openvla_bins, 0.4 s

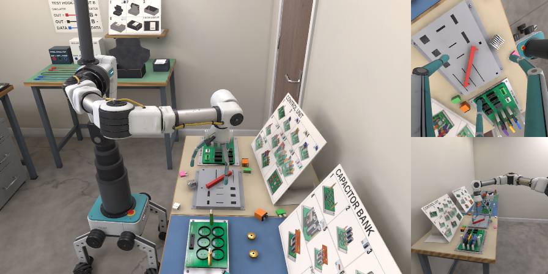R 37 117 1228, -9 80 60, -44 -57 69, 163, tips 0 -89 200, 76 44 201, -75 43 200. Base. Camera 799, -2 -86 -51

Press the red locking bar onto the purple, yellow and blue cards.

136 132 120 131 59 73 237 128 127 127 130 128 126 125 130 126 128 128 128
